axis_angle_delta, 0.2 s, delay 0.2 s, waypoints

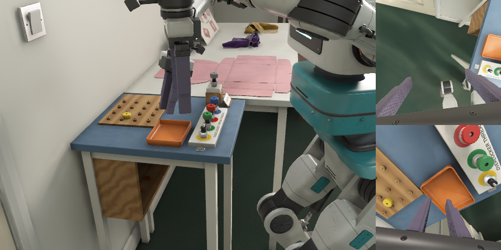R 501 -165 84, 27 13 -95, -41 91 0, 35. L 481 166 258, 0 0 -100, 0 -100 0, 128. Base. Camera 544 917 561, -9 -89 -45, -99 12 -4

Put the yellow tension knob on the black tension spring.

right position: 4.1 -3.1 -0.5; rotation: -0.27 0.44 0.86 7.6
left position: 0.0 0.0 0.0
base: 0.0 0.0 0.0
